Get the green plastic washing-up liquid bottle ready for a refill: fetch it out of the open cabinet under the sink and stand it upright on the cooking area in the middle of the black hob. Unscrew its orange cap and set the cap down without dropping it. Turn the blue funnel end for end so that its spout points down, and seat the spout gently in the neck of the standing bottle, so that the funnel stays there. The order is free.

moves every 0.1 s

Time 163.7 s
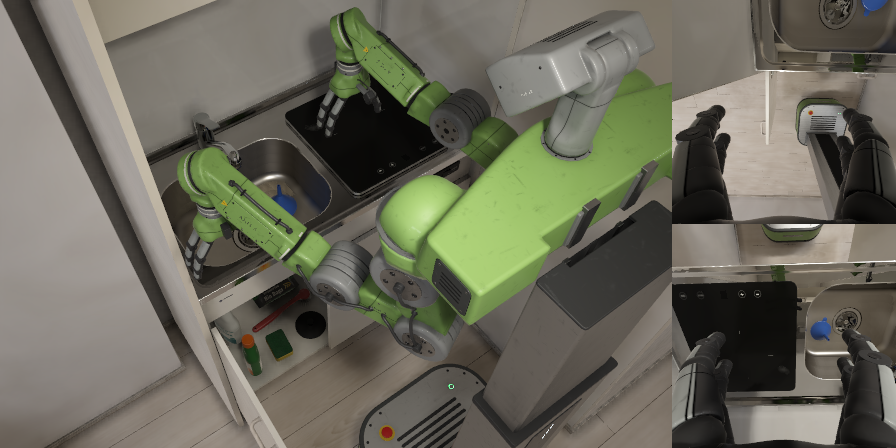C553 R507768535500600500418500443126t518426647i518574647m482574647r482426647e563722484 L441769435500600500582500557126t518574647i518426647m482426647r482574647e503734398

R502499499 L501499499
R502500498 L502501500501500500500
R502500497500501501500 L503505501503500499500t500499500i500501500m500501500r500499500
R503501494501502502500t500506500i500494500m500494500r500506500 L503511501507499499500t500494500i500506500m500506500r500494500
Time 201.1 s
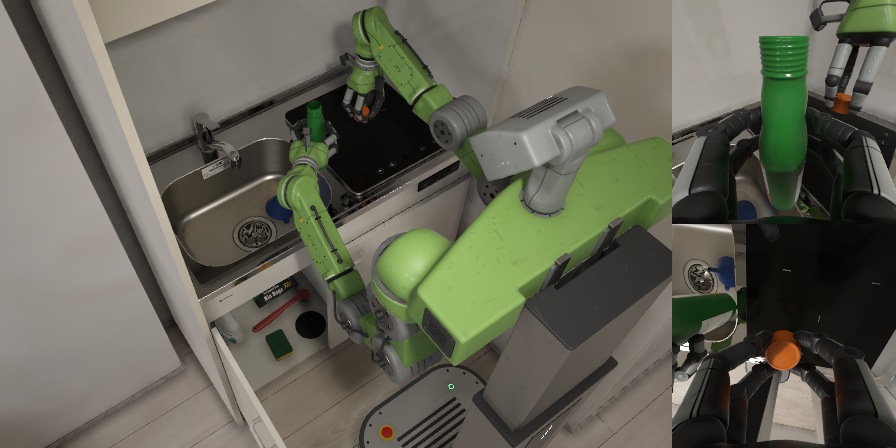C553 R518783552494599492573510568021t520481646i518518646m482509645r482490645e566738497 L487779536514520597599500485037t518528646i518475646m482473646r482530646e515792410

R540527519503508502500i506469484m507486493r507518491 L520491543500503499500i501539481m501540481r501461483
R540524519503507501500i506469484m507486493r507518491e523520503 L521495543500503499500i501539481m501540481r501461483
R540522519503507499500i506469484m507486493r507518491e521512502 L522497543500502499500i501539481m501540481r501461483
R540523518503507498500i506469484m507486493r507518491e519513501 L524499542500501499500i501539481m501540481r501461483
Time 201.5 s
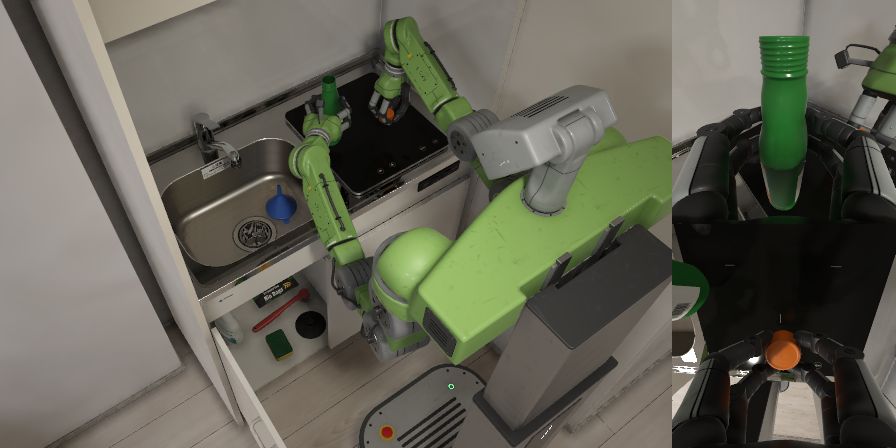C553 R536795562493600497580508560021t520481646i518518646m482509645r482490645e577749498 L497778556519520596598498481037t518528646i518475646m482473646r482530646e513785425

R539524517503506497500i506469483m507486493r507518490 L526502541i501539481m501540481r501461483
R538524516502506496500i506469483m507486493r507518490 L528503539i501539481m501540481r501461483
R533525513501505495500i506469483m507486493r507518490 L530505535499499501500i501539481m501540481r501461483
R527525509501504496500i506469484m507486493r507518491 L530508531499498502500i501539481m501540481r501461483
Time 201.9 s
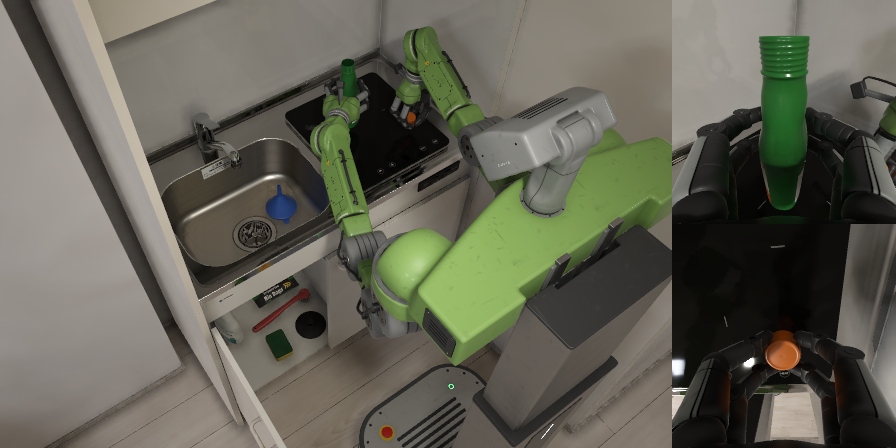C553 R551806569498600499585502553020t520481646i518518645m482509645r482490645e583755499 L509780574519521596598499481037t518528646i518475646m482473646r482530646e516779438

R518521505501503497500t497522489i506468482m507484492r507520489 L525510523i501539481m501540481r501461483
R509517501t497521490i506469484m507486493r507518490 L519513514499499501500i501539481m501540481r501461483
R503511499i507470484m507486493r507518490 L511515507i501539481m501540481r501461483
R501506498t498516493i503477489m503489495r503514493 L504514502i501539481m501540481r501461483
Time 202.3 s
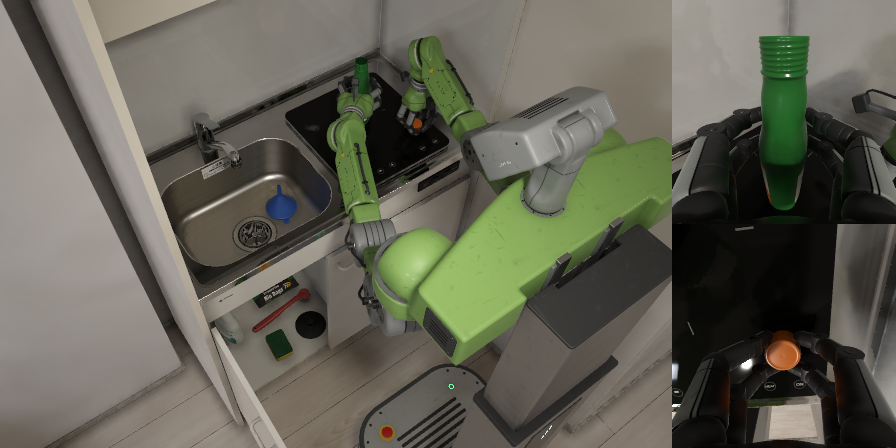C553 R555813571500600500586500551020t520481646i518518645m482509645r482490645e585759500 L516787581517522596598500482037t518528646i518475646m482473646r482530646e519776444

R500503498t499505498i502492497m502496498r502505498 L501511499i501539481m501540481r501461483
Rt500499500i500500501m500501500r500499500 L501506498i501539481m501540481r501461483
Rt500499500i500501500m500501500 Li501539481m501540481r501461483
Rt500498500i500501500m500501500r500498500 L500500498i501539481m501540481r501461483
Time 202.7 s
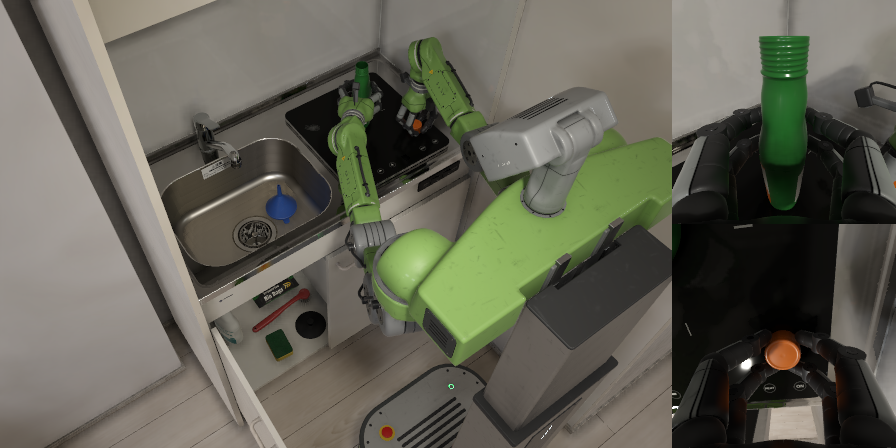C553 R555814571500600500586500551025t521479646i518520646m482511645r482488645e586760500 L516789581517522596598500483037t518528646i518475646m482473646r482530646e520777444

Rt499498500i500502500m500502500r500498500 Li501539481m501540481r501461483
Rt499494500i500505500m500508500r500492500 Li501539481m501540481r501461483
R500498498t498487500i500513500m500522501r500479501 Li501539481m501540481r501461483
R500496498t498484500i500516500m500526500r500476500 Li501539481m501540481r501461483
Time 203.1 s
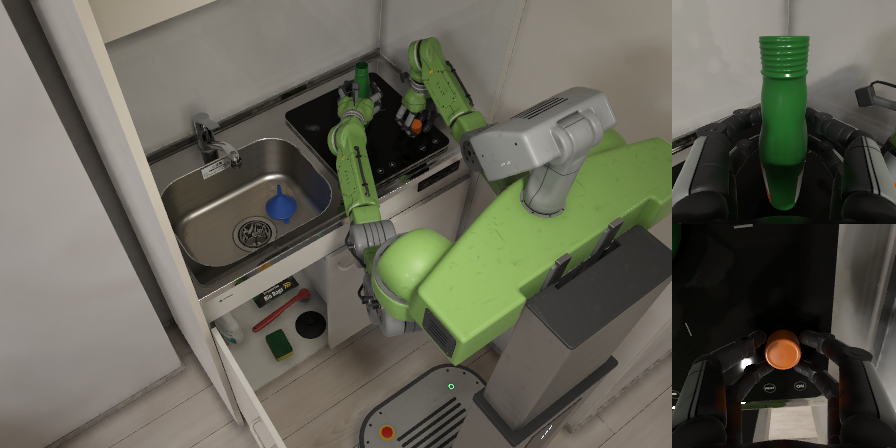C553 R555814571500600500586500551042t519470646i518528646m482523646r482476646e585760500 L516789581517522596598500483037t518528646i518475646m482473646r482530646e519777444

R500490498t499491501i500511501m500515501r500485501 Li501539481m501540481r501461483
R500484498t500500501i500502501m500505501r500496501 Li501539481m501540481r501461483
R500479498t500504501i500497501m500498501 Li501539481m501540481r501461483
R500477498t500504500r500502500 Li501539481m501540481r501461483
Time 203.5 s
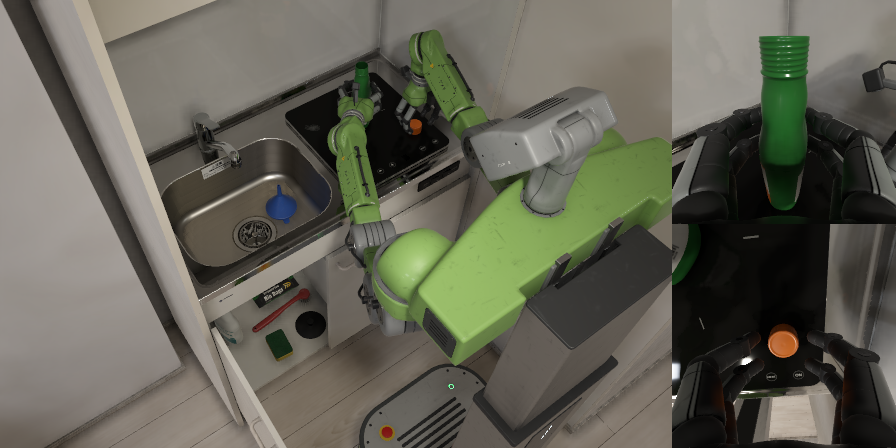C553 R555807571500600500586500551050t519467647i518533647m482533647r482467647e585757500 L516789581517522596598500483037t518528646i518475646m482473646r482530646e519777444

R500481499i500498500m500499500 Li501539481m501540481r501461483
R500488498500502500500 Li501539481m501540481r501461483
R500494498500509500500 Li501539481m501540481r501461483
R500497498500519500500 Li501539481m501540481r501461483
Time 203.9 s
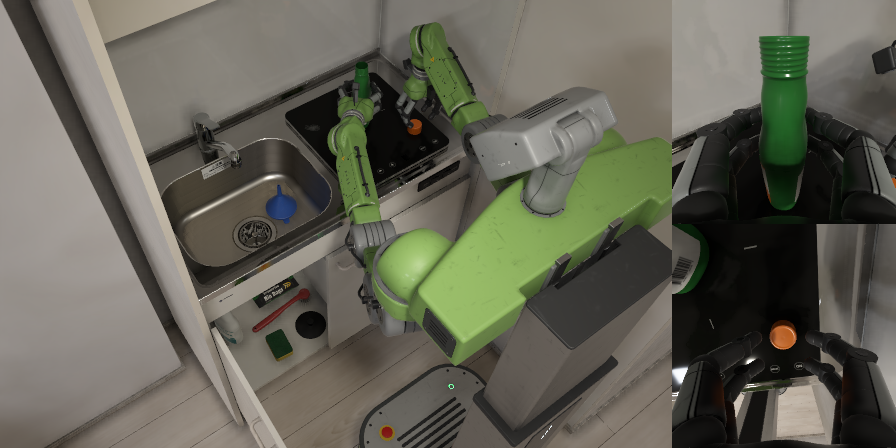C553 R555803570500600500589500546048t519468647i518532647m482532647r482468646e585754500 L516789581517522596598500483037t518528646i518475646m482473646r482530646e519777444

R500499499500531500500 Li501539481m501540481r501461483
R500499498500539500500 Li501539481m501540481r501461483
R500499498500543500500 Li501539481m501540481r501461483
R500499498500542500500 Li501539481m501540481r501461483
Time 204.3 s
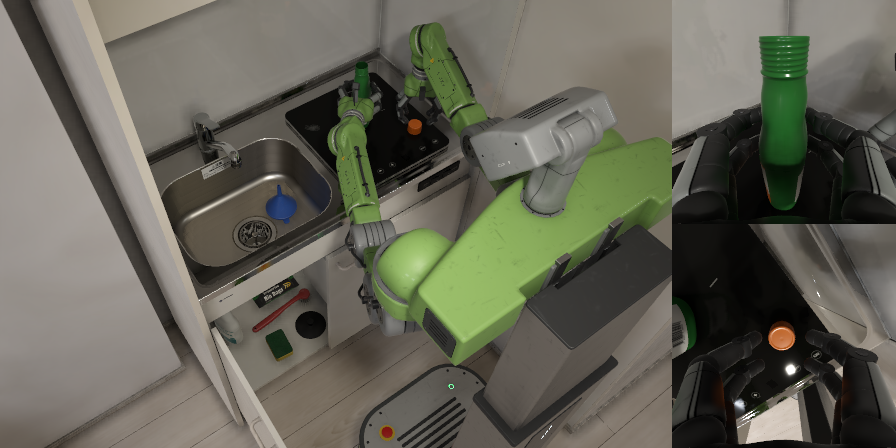C553 R555803571500600500599500485048t519468647i518532647m482532647r482468646e585757501 L516789581517522596598500483037t518528646i518475646m482473646r482530646e519777444

R500498498501534499500 Li501539481m501540481r501461483
R500498498501525499500 Li501539481m501540481r501461483
R500499498500513500500 Li501539481m501540481r501461483
Li501539481m501540481r501461483
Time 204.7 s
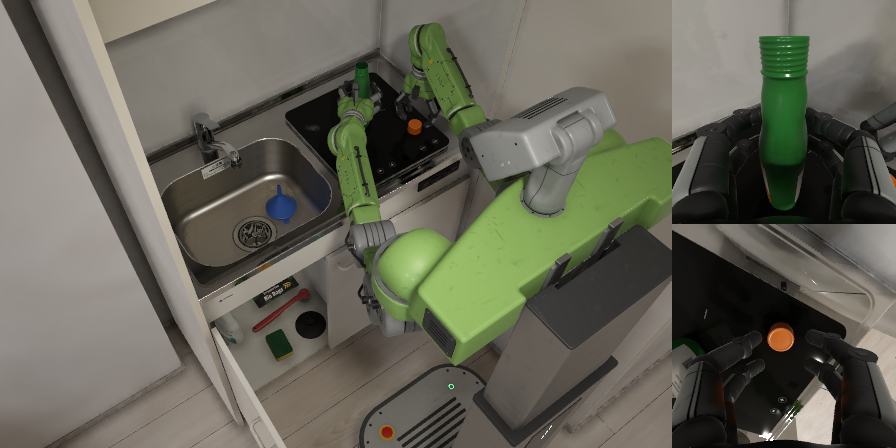C553 R555803571500600500589500455048t519468647i518532647m482532647r482468646e585759501 L516789581517522596598500483037t518528646i518475646m482473646r482530646e519777444

Li501539481m501540481r501461483
R500499498500500500500 Li501539481m501540481r501461483
Li501539481m501540481r501461483
Li501539481m501540481r501461483
Li501539481m501540481r501461483
R499498498 L500498497i501539481m501540481r501461483
R498498497 L499498496i501539481m501540481r501461483
Li501539481m501540481r501461483
